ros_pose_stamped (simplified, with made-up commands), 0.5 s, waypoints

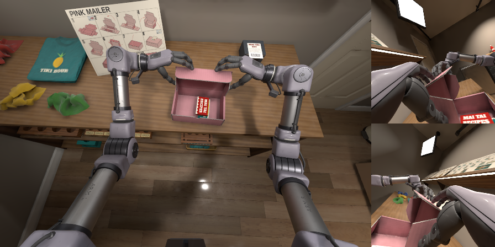R 594 -157 1066, 8 72 -69, 38 62 69, 87, tips 15 -5 124, 25 97 126, 5 97 125, -15 98 122, -38 95 107. L 611 16 1066, -8 -72 -69, -22 69 -69, 87, tips 15 5 124, 25 -97 125, 5 -97 126, -15 -97 122, -38 -95 107. Base. Head 0 69. Camera 216 0 1526, 36 0 -93, 0 -100 0
right_pose: {position: {x: 0.5938, y: -0.1573, z: 1.0656}, orientation: {x: -0.194, y: -0.898, z: -0.393, w: 0.038}}
right_gripper: {position: 0.0868}
right_thumb: {thumb_x: 0.0148, thumb_y: -0.0046, thumb_z: 0.1243}
right_index: {index_x: 0.0251, index_y: 0.0973, index_z: 0.1256}
right_middle: {middle_x: 0.0050, middle_y: 0.0972, middle_z: 0.1253}
right_ring: {ring_x: -0.0153, ring_y: 0.0976, ring_z: 0.1219}
right_little: {little_x: -0.0381, little_y: 0.0945, little_z: 0.1070}
left_pose: {position: {x: 0.6115, y: 0.0157, z: 1.0657}, orientation: {x: 0.088, y: -0.916, z: 0.384, w: 0.080}}
left_gripper: {position: 0.0865}
left_thumb: {thumb_x: 0.0147, thumb_y: 0.0045, thumb_z: 0.1241}
left_index: {index_x: 0.0251, index_y: -0.0972, index_z: 0.1252}
left_middle: {middle_x: 0.0050, middle_y: -0.0968, middle_z: 0.1255}
left_ring: {ring_x: -0.0153, ring_y: -0.0973, ring_z: 0.1222}
left_little: {little_x: -0.0382, little_y: -0.0951, little_z: 0.1067}
base: {forward: 0.0000, left: 0.0000, turn_left: 0.000}
head: {pan: 0.001, tilt: 1.199}

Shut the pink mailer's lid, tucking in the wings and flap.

right_pose: {position: {x: 0.5514, y: -0.1518, z: 1.0444}, orientation: {x: -0.137, y: -0.899, z: -0.405, w: -0.093}}
right_gripper: {position: 0.0851}
right_thumb: {thumb_x: 0.0157, thumb_y: -0.0028, thumb_z: 0.1243}
right_index: {index_x: 0.0251, index_y: 0.0967, index_z: 0.1256}
right_middle: {middle_x: 0.0050, middle_y: 0.0977, middle_z: 0.1252}
right_ring: {ring_x: -0.0153, ring_y: 0.0978, ring_z: 0.1219}
right_little: {little_x: -0.0381, little_y: 0.0959, little_z: 0.1067}
left_pose: {position: {x: 0.5697, y: 0.0205, z: 1.0441}, orientation: {x: 0.030, y: -0.910, z: 0.410, w: -0.044}}
left_gripper: {position: 0.0849}
left_thumb: {thumb_x: 0.0149, thumb_y: 0.0029, thumb_z: 0.1242}
left_index: {index_x: 0.0250, index_y: -0.0962, index_z: 0.1252}
left_middle: {middle_x: 0.0050, middle_y: -0.0964, middle_z: 0.1255}
left_ring: {ring_x: -0.0153, ring_y: -0.0968, ring_z: 0.1221}
left_little: {little_x: -0.0388, little_y: -0.0962, little_z: 0.1065}
base: {forward: 0.0000, left: -0.0001, turn_left: 0.000}
